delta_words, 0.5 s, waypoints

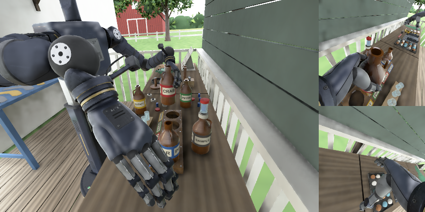R -50 236 192, 0 100 0, 76 0 -65, 96, tips 15 -26 115, 21 120 115, 4 120 116, -13 121 113, -28 116 93. L 27 286 787, -46 73 -50, -74 -1 67, 83, tips 14 -1 125, 20 -99 125, 3 -99 125, -13 -96 122, -28 -94 107. Base. Camera 583, -3 48 88, 100 6 0

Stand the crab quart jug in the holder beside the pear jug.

R left 1 tipaway 0t500500500i500500500m500500500r500500500l500501499 L left 1 down 89 near 158 tipright 1 close 15t505448492i500527502m501518499r501509501l500500500 B500500500
